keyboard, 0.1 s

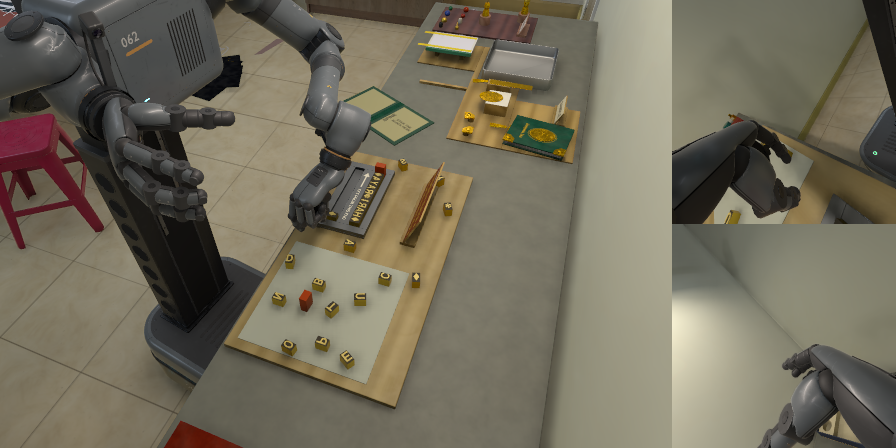R -149 327 421, 99 12 -11, -11 -4 -99, 96, tips 17 -13 122, 29 106 123, 6 107 125, -18 107 121. L -87 773 736, 2 99 -11, 75 6 66, 19, tips 17 -22 123, 26 -70 124, 6 -44 75, -13 -40 67. Camera 849, -3 73 69, 100 5 0

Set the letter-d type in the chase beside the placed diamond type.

L> a3 s4 i2 q4 j1
